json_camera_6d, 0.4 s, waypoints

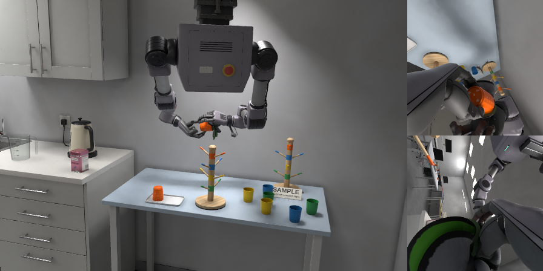R -4 -66 2055, -92 22 33, -39 -42 -82, 55, tips 13 12 124, 24 82 125, 5 82 125, -11 40 66, -27 38 59. L -5 -48 2091, 97 -20 -14, -20 -98 -1, 42, tips 11 -18 125, 23 -74 125, 5 -76 125, -12 -43 56, -28 -40 50. Base. Camera 1568, 3 -98 -22
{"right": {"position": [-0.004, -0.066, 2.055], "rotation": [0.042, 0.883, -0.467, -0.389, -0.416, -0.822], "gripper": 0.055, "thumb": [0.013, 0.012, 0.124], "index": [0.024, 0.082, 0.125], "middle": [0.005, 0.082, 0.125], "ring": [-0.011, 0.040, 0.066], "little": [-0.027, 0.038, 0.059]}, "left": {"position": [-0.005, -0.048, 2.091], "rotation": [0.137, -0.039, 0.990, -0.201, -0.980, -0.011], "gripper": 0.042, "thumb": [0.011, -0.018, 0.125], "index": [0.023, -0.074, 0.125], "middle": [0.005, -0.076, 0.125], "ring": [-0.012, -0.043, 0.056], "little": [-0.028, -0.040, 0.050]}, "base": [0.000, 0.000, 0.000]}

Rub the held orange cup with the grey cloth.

{"right": {"position": [-0.008, -0.073, 2.062], "rotation": [0.038, 0.882, -0.469, -0.385, -0.420, -0.822], "gripper": 0.052, "thumb": [0.016, 0.014, 0.124], "index": [0.024, 0.082, 0.125], "middle": [0.005, 0.083, 0.125], "ring": [-0.012, 0.041, 0.065], "little": [-0.027, 0.038, 0.059]}, "left": {"position": [-0.003, -0.050, 2.092], "rotation": [0.135, -0.040, 0.990, -0.208, -0.978, -0.011], "gripper": 0.028, "thumb": [0.016, -0.050, 0.116], "index": [0.022, -0.059, 0.122], "middle": [0.005, -0.059, 0.120], "ring": [-0.012, -0.043, 0.056], "little": [-0.027, -0.040, 0.051]}, "base": [0.000, 0.000, 0.000]}
